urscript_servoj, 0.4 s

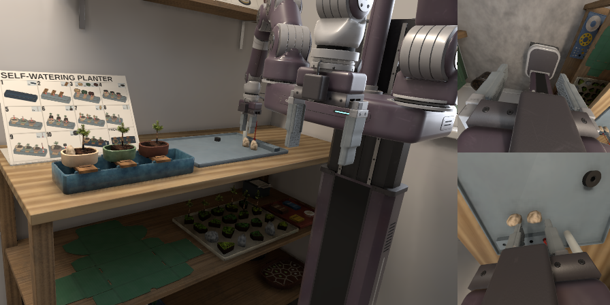R joints 123 46 38 66 1 31 -126, -181 -560 83, 2 0 -100, 3 -100 0, 40. L joints -4 6 34 108 0 32 4, 376 167 252, 0 0 -100, 0 -100 0, 94. Torso joints 845. Base. Camera 842 469 380, -65 -71 -27, -76 65 10
servoj([2.1526, 0.7969, 0.6618, 1.1458, 0.0207, 0.5475, -2.1965]) # right
rq_move(146) # right
servoj([-0.0648, 0.1000, 0.5976, 1.8809, 0.0011, 0.5637, 0.0638]) # left
rq_move(0) # left
set_torso([0.845])
set_base([0.000, 0.000, 0.0000])

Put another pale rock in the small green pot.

servoj([2.1577, 0.8137, 0.6607, 1.1330, 0.0102, 0.5362, -2.1930]) # right
servoj([-0.0654, 0.0993, 0.5978, 1.8816, -0.0007, 0.5628, 0.0658]) # left
set_base([0.000, 0.000, -0.0004])
